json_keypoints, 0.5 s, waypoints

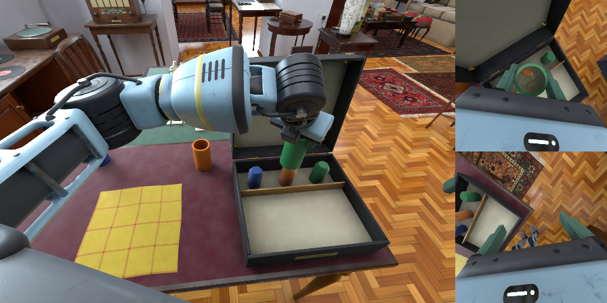R 440 -349 1055, 15 -7 -99, -34 -94 1, 110. L 573 -57 1008, 49 -22 -85, -41 -91 0, 54. Base. Head 15 46. Camera 186 21 1327, 67 18 -72, 26 -97 0
{"right": {"points": [421.8, -340.3, 1173.4, 461.7, -287.3, 1054.2, 418.1, -409.8, 1056.0]}, "left": {"points": [515.0, -30.6, 1109.9, 558.0, -90.9, 1008.4, 588.6, -23.1, 1008.4]}, "base": [0.0, 0.0, 0.000], "head": [0.260, 0.802]}

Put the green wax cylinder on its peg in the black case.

{"right": {"points": [421.6, -340.5, 1173.4, 461.6, -287.3, 1054.3, 418.0, -409.8, 1055.9]}, "left": {"points": [560.8, -109.8, 1101.5, 600.0, -171.0, 1000.4, 633.6, -113.6, 1000.5]}, "base": [0.1, 0.0, 0.000]}
